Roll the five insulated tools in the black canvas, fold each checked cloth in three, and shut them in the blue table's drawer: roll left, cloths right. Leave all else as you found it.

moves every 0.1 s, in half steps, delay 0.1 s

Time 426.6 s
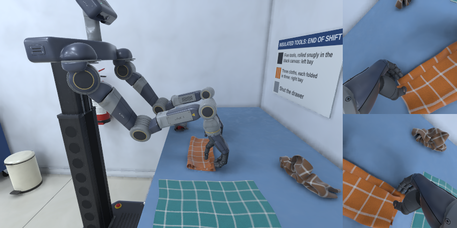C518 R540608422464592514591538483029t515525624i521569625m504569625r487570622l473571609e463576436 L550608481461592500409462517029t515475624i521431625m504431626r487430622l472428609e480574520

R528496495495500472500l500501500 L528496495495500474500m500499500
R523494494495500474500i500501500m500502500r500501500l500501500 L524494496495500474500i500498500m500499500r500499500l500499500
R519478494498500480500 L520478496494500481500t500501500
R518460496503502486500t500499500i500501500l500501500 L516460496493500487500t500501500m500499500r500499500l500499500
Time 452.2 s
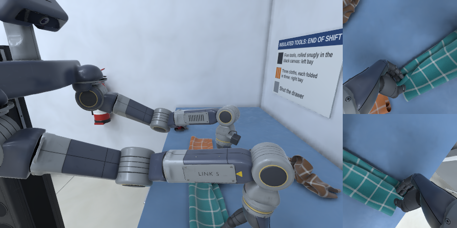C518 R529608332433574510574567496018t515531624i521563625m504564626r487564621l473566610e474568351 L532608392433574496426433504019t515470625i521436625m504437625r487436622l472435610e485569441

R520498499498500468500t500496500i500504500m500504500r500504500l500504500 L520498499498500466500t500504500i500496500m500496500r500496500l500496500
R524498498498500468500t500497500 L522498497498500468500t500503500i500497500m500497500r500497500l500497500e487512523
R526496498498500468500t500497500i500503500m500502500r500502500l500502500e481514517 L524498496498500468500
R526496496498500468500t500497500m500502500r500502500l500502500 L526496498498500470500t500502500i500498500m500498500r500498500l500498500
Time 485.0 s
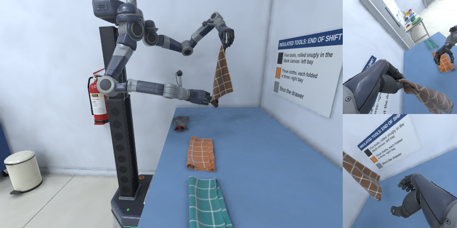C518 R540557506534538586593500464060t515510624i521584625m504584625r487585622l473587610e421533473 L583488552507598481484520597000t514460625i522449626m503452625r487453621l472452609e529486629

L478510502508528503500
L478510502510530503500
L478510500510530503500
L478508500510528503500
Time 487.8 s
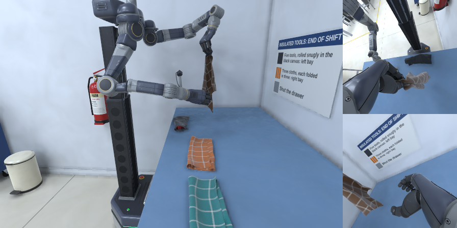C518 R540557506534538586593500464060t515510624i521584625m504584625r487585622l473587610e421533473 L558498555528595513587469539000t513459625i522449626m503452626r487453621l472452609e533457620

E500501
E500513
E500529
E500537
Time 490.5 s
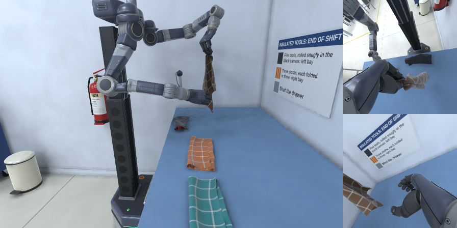C518 R540557506534538586593500464060t515510624i521584625m504584625r487585622l473587610e421533473 L558498555528595513587469539000t513459625i522449626m503452626r487453621l472452609e533457620

R495508511504500504500e503506514
R496516519508498503500e505510526
R497520526511498505500e507514531
R498520538513498505500e510516537
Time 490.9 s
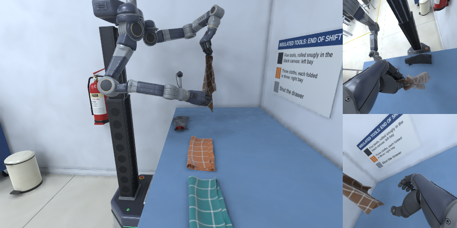C518 R540559508533535588593503464060t515510624i521584625m504584625r487585622l473587610e421534475 L558498554528595513587469539000t513459625i522449626m503452626r487453621l472452609e533457620

R503522544515498504500e515518545
R508518551517496504500e521518548
R514512555517494504500e529518549
R522504556516492502500e538518550
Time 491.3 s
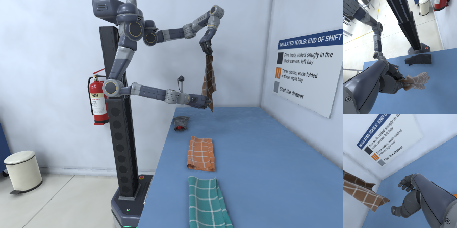C518 R541564517530526592594510467060t515510624i521584625m504584625r487585622l473587610e424538484 L558498555528595513587469539000t513459625i522449626m503452626r487453621l472452609e533457620

R530498555516492498500e545518547
R536490551513492495500e553518541
R543484542511490493500e558514532
R546480531507488493500e565512523
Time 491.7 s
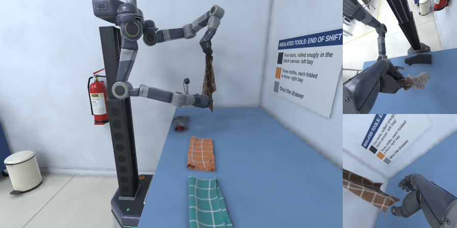C518 R547563530524514596596513474060t515510624i521584625m504584625r487585622l473587610e433542494 L558498555528595513587469539000t513459625i522449626m503452626r487453621l472452609e533457620

R547478521503488492500
R547478507499490490500
R542480498497490490500e562502493
R539486486493490493500e556498482
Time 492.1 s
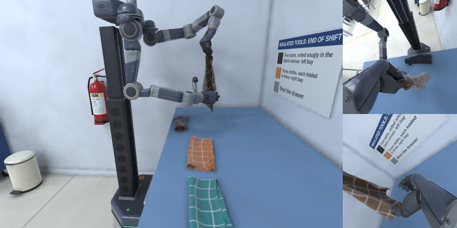C518 R558558535516510598598507483060t515510624i521584625m504584625r487585622l473587610e447544498 L558498555528595513587469539000t513459625i522449626m503452626r487453621l472452609e533457620

R533492474491492495500e552496476
R527494473491492495500e544496475
R521498472490494497500e535496474
R515500472490496499500e527494475
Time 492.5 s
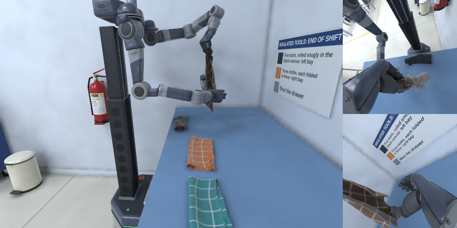C518 R566557530510514599599502490060t515510624i521584625m504584625r487585622l473587610e458543493 L558498555528595513587469539000t513459625i522449626m503452626r487453621l472452609e533457620

R509502475492496499500e522494480
R506502481e516496484
R503500490498498498500e511496489
hold
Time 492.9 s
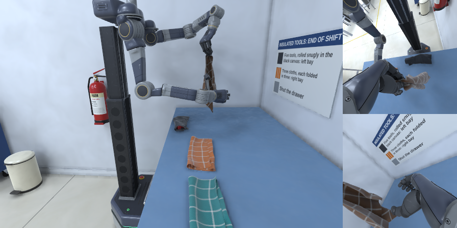C518 R568558525507520598600500493060t515510624i521584625m504584625r487585622l473587610e462542489 L558498555528595513587469539000t513459625i522449626m503452626r487453621l472452609e533457620

hold
hold
hold
R497498506i500499500
R497496512t500501500i499500500r500498500l500498500
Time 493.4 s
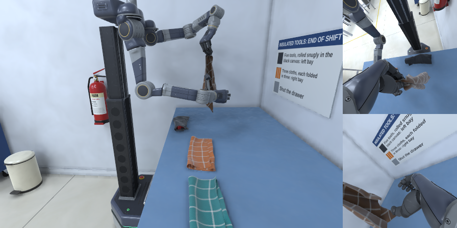C518 R569558524507520598600500493060t515510624i521584625m504584625r487585622l473587610e463542488 L558498555528595513587469539000t513459625i522449626m503452626r487453621l472452609e533457620

R496494523t500506500i500498500m500499500
R497492530502500500500t500504500i500497500m500497500r500497500
R498492538t500503500i500498500m500499500l499498500
R497492543502502500500t501507500i500496500m500497500r500496500l499496500
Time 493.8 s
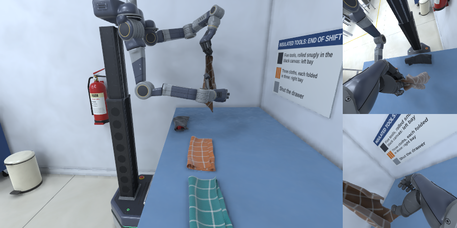C518 R569557529506520598600500493054t515513624i521582625m504583625r487583622l473585610e462542489 L558498555528595513587469539000t513459625i522449626m503452626r487453621l472452609e533457620

R497492543502502500500t501500500i500499500m500500501
R496492541504500500500t500504500i500497500m500498500r500497500l500498500
R498494538t499499500i500497500m500497500
R500496536t500503500i500498500m500499500
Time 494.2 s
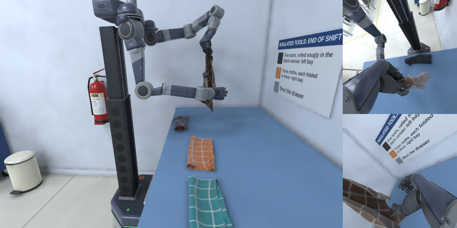C518 R568555538507518598600500493049t516516624i521580626m504581626r487579622l472581610e461542491 L558498555528595513587469539000t513459625i522449626m503452626r487453621l472452609e533457620

R500496534t500508499i500496500m500498500
R500496534t500499500i500499500m500499500l500499500
R498496534t500497500m500498500
R497496532m500498500r500499500
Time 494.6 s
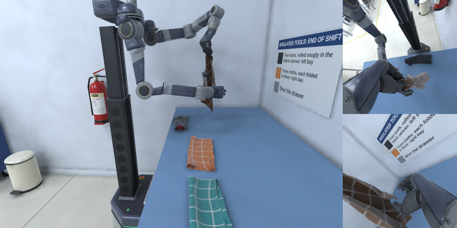C518 R569555546507517598600500493041t515521624i521576626m504579625r487578622l472580610e461542491 L558498555528595513587469539000t513459625i522449626m503452626r487453621l472452609e533457620

R499496528
R501496528
R501498524
R498500518
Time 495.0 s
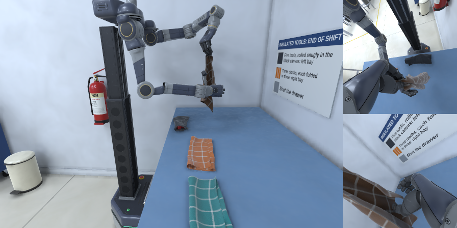C518 R569554553507518598600500493045t515517624i521577626m504577625r487577622l472580610e463542492 L558498555528595513587469539000t513459625i522449626m503452626r487453621l472452609e533457620

R497500512
R499498508
hold
hold
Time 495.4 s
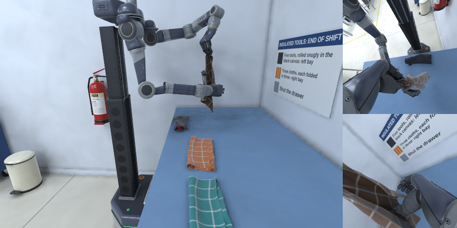C518 R570554556507518598600500493045t515517624i521577626m504577625r487577622l472580610e463542492 L558498555528595513587469539000t513459625i522449626m503452626r487453621l472452609e533457620

hold
R496500502t500505500i500494500m500495500r500495500l500497500
R497500506
Ri500494500m500495500r500495500l500497500
Rt500504500i500494500m500495500r500495500l500497500
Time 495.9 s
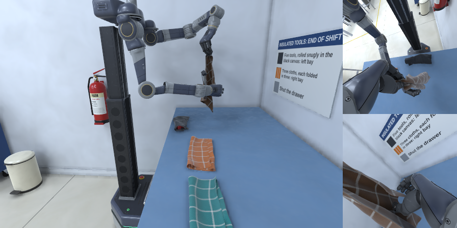C518 R569554557507517598600500493036t515521624i521571626m504572625r487573622l473577610e463542492 L558498555528595513587469539000t513459625i522449626m503452626r487453621l472452609e533457620

Ri500494500m500495500r500495500l500497500
Rt500504500i500494500m500495500r500495500l500497500
Rt500504500i500494500m500495500r500495500l500496500
Rt500504500i500494500m500495500r500495500l500496500
